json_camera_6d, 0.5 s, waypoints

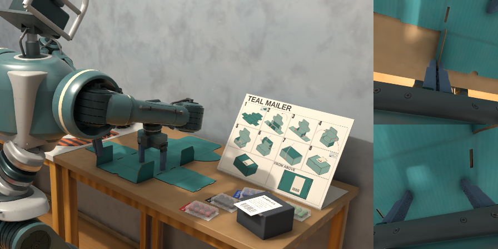R -127 142 1733, -3 95 31, 76 22 -61, 95. L -317 100 1709, 9 90 43, 76 22 -61, 2. Base. Camera 684, 4 -95 -31
{"right": {"position": [-0.127, 0.142, 1.733], "rotation": [0.649, -0.213, 0.731, 0.760, 0.225, -0.609], "gripper": 0.095}, "left": {"position": [-0.317, 0.100, 1.709], "rotation": [0.643, -0.383, 0.664, 0.761, 0.223, -0.609], "gripper": 0.002}, "base": [0.000, 0.000, 0.000]}

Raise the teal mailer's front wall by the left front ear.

{"right": {"position": [-0.128, 0.153, 1.737], "rotation": [0.655, -0.213, 0.725, 0.755, 0.232, -0.614], "gripper": 0.096}, "left": {"position": [-0.286, 0.060, 1.738], "rotation": [0.638, -0.107, 0.763, 0.762, 0.226, -0.606], "gripper": 0.005}, "base": [0.000, 0.000, 0.000]}
